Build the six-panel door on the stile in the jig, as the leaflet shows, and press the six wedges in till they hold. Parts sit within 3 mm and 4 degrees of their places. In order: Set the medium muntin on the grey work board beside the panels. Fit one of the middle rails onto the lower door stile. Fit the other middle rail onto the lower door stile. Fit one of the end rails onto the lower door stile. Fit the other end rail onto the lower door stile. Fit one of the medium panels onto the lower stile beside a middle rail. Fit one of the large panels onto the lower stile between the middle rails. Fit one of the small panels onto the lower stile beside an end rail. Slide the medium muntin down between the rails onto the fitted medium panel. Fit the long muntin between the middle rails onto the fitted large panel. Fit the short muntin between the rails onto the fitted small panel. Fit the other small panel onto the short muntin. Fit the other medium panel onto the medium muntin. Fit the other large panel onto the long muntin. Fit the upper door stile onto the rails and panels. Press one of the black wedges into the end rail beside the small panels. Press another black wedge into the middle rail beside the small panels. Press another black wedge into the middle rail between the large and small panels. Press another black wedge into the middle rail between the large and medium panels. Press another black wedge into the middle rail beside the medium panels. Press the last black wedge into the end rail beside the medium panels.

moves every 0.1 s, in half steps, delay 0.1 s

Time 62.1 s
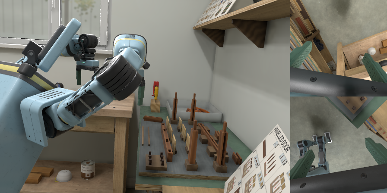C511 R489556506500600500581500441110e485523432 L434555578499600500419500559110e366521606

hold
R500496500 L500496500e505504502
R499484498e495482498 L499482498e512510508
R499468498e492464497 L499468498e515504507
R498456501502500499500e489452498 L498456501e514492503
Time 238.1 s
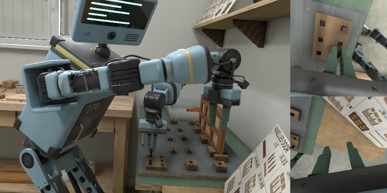C511 R563562456500600499556499417035e489523445 L516607516500600500400500501009e546534583

L561450543
L570452550
L573452552e505472571
L573454552e500474568
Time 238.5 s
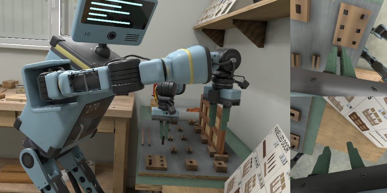C511 R564562456500600499556499417035e489523445 L529596526500600500400500501009e548528597

L573454552
L575454551
L573454552
L573452552
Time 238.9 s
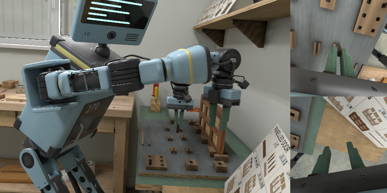C511 R564562456500600499556499417035e489523445 L546586537500600500400500501009e548523612

L573452552
L573454552
L573454552e490484531
L572454550e490482525
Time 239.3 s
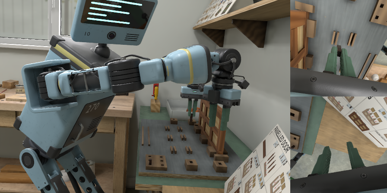C511 R563562456500600499556499417035e489523445 L562575548499600500400499501009e546521623

L572452550
L573454552
L573454552
L573454552
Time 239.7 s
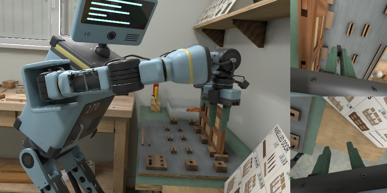C511 R563562456500600499556499417035e489523445 L578565559499600500400499501009e545518628

L570456549
L559468542
L544484532
L528506517
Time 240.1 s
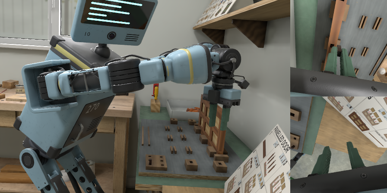C511 R564562456500600499556499417035e489523445 L592557569499600500400499501009e544517628

L514522508
L505518502
L501506502
hold
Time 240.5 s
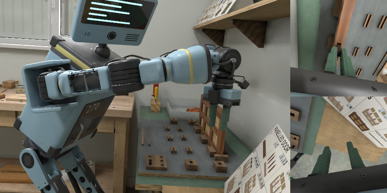C511 R564562456500600499556499417035e489523445 L595560571500600500400500501009e545518627

hold
L499508498
L499516498
L500520500
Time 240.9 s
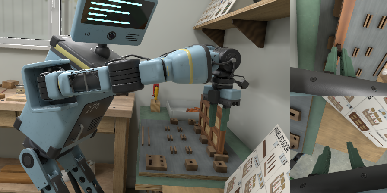C511 R563562456500600499556499417035e489523445 L595561571500600500400500501009e545518628

L501522502
L500524500
L500524500
L500522500e501502502
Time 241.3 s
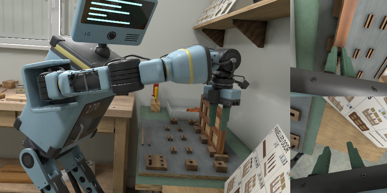C511 R564562456500600499556499417035e489523445 L595566571500600500400500501009e545521629

L500524500
L500526500
hold
hold
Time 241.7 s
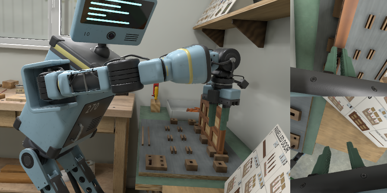C511 R563562456500600499556499417035e489523445 L595567571501600500400501501009e545521629

hold
L500508500
L500498500
L500496500
L500494500
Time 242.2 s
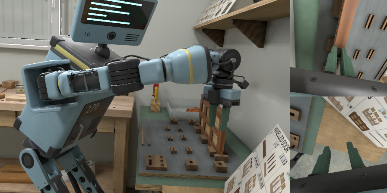C511 R563562456500600499556499417035e489523445 L595567571500600500400500501009e545521629

hold
hold
hold
L500502500
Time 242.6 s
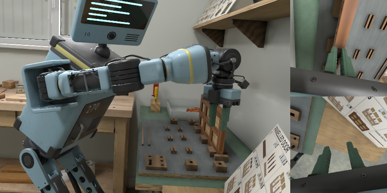C511 R564562456500600499556499417035e489523445 L595566571500600500400500501009e545520629

L500504500503500501517
L500504500
hold
hold
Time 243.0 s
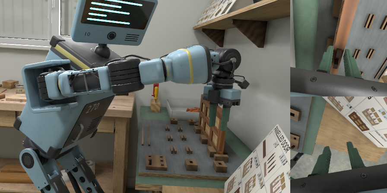C511 R563562456500600499556499417035e489523445 L595567571499600501400499501026e545521628

L501498502
L500480500
L497462499
L488452492
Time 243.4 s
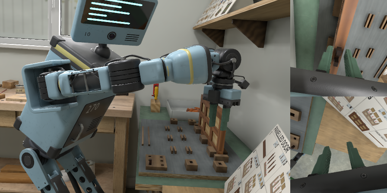C511 R564562456500600499556499417035e489523445 L595564571499600501400499501026e545520628

L478456482
L462480467
L444512453
L434534444
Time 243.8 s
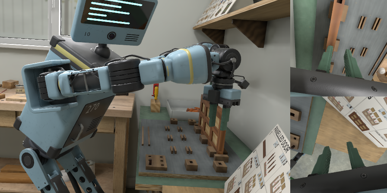C511 R563562456500600499556499417035e489523445 L588558566500600501400500501026e544516627

L429542441e503506492
L426546440e505504485
L427546438e506504476
L427546438
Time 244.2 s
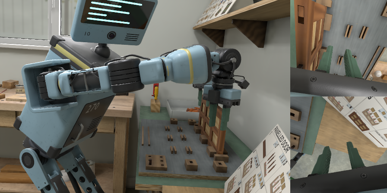C511 R563562456500600499556499417035e489522445 L572567553500600501400500501026e545517625

L425546438
L425546438
L428546440
L425546438
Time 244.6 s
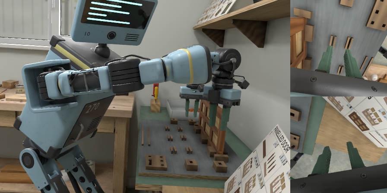C511 R563562456500600499556499417035e489523445 L556577539500600501400500501026e547519616

L425546438
L427546438e501512435
L427546438e498510432
L425546438e494512427
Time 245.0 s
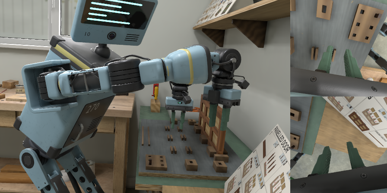C511 R564562456500600499556499417035e489523445 L540587526500600501400500501026e548522603

L425546438
L425546438
L430544439
L439550451
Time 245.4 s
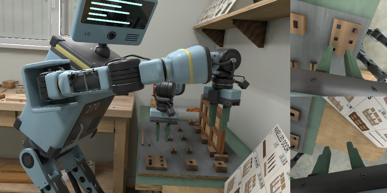C511 R564562456500600499556499417035e489523445 L523598512500600502400500501026e545526586

L454556462
L475552479
L491542493
L500522500
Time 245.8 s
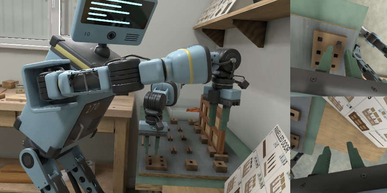C511 R563562456500600499556499417035e489523445 L515609505500600501400500501026e542533574

hold
L500500500
hold
L500502500
L500510500
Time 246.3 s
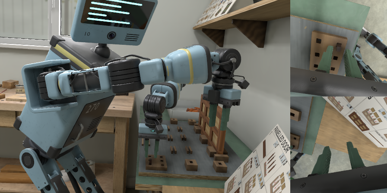C511 R563562456500600499556499417035e489523445 L515611505500600501400500501026e542535573

L500520500
L500524500
L500522500499500498474
L500514500
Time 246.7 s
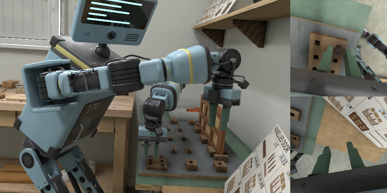C511 R563562456500600499556499417035e489523445 L515614505500600501400500501026e542537573

hold
L500502500
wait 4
L500498500
L500484500
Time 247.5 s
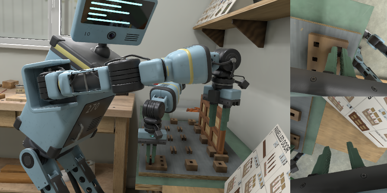C511 R563562456500600499556499417035e489523445 L515616505501600501400501501009e542538573

L502464499
L510446505
L524438512
L550440524e513460544
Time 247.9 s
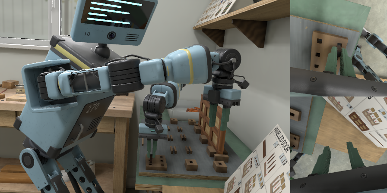C511 R563562456500600499556499417035e489523445 L515609505501600501400501501009e542534574

L570446533
L579448539
L579450541
L583446539
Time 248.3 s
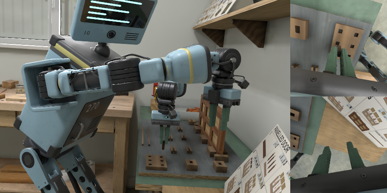C511 R564562456500600499556499417035e489522445 L529597512500600501400500501009e545527586

L581448540
L581448538
L581448538
L581448540
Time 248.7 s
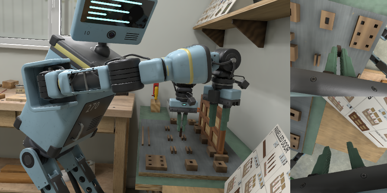C511 R563562456500600499556499417035e489522445 L547585521500600501400500501009e547523597

L579448539
L579448539
L581450540
L581448540
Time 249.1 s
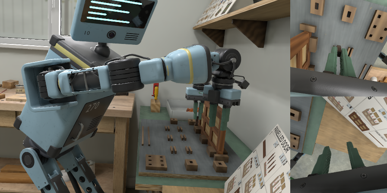C511 R563562456500600499556499417035e489522445 L565573529500600501400500501009e547520604

L581448538
L578450537
L575452536
L565464531
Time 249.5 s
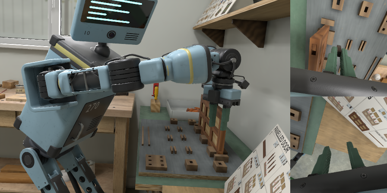C511 R564562456500600499556499417035e489522445 L583562538500600501400500501009e546517604

L550482524500500500500
L532504516
L518520508
L507518502
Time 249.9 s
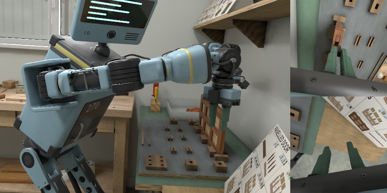C511 R563562456500600499556499417035e489522445 L594557543499600500400499501009e546516601

hold
hold
hold
L500508500
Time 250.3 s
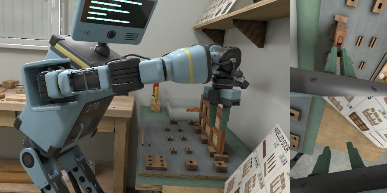C511 R563562456500600499556499417035e489522445 L595560543500600501400500501009e546517601

L498516501
L498520501
L500522500
L500524500
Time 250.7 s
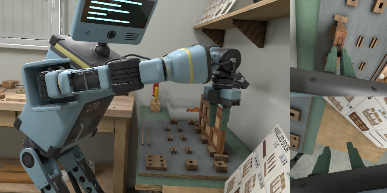C511 R564562456500600499556499417035e489522445 L595562543500600501400500501009e547518602

L500524500
L500522500
L500524500
hold
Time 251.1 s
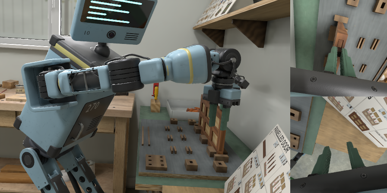C511 R563562456500600499556499417035e489522445 L595566544500600500400500501009e547520603

L502522499
hold
hold
L500508500
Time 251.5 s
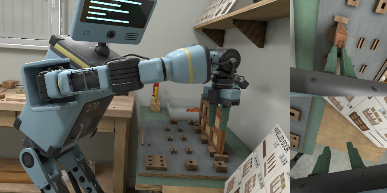C511 R563562456500600499556499417035e489522445 L595567543500600500400500501009e547521603

L500498500
L500496500
L500494500
hold
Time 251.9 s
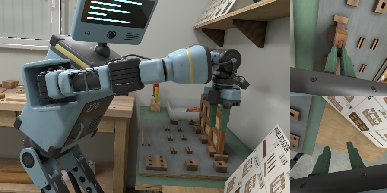C511 R564562456500600499556499417035e489522445 L595566543500600500400500501009e547521603

hold
hold
L500502500
L500504500500500500517
L500504500
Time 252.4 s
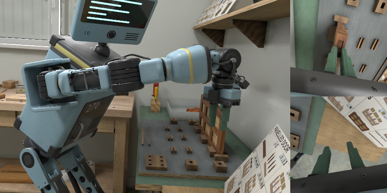C511 R564562456500600499556499417035e489522445 L595566543500600500400500501009e547520603

hold
hold
L500498500502500499534
L500482500
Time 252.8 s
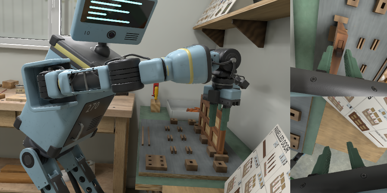C511 R564562456500600499556499417035e489522445 L595566543500600500400500501032e547521603

L498464501
L487446500e490466497
L472438500
L444448500
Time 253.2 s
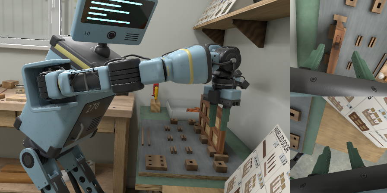C511 R564562456500600499556499417035e489522445 L593558543500600501400500501060e546516603

L422466502
L411484502
L413490501
L430496501
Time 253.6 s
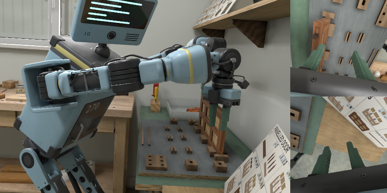C511 R563562456500600499556499417035e489523445 L576551544501600501400501501060e544511611

L452498499
L477498500
hold
hold
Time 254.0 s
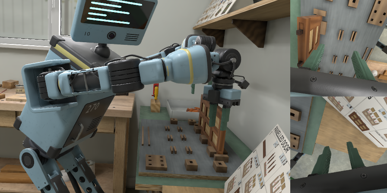C511 R563562456500600499556499417035e489523445 L567550544500600501400500501060e544510615

L499502498
hold
hold
hold
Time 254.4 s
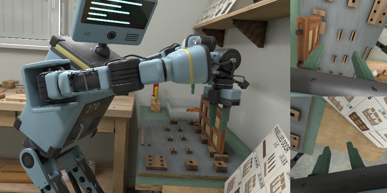C511 R563562456500600499556499417035e489523445 L567550544500600501400500501060e544510615

hold
hold
hold
hold
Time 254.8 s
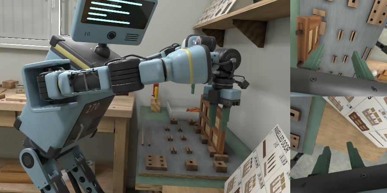C511 R563562456500600499556499417035e489523445 L567550544500600501400500501060e544510615

hold
hold
hold
hold
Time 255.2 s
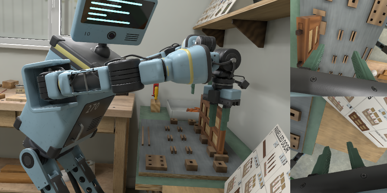C511 R563562456500600499556499417035e489523445 L567550544500600501400500501060e544510615

done
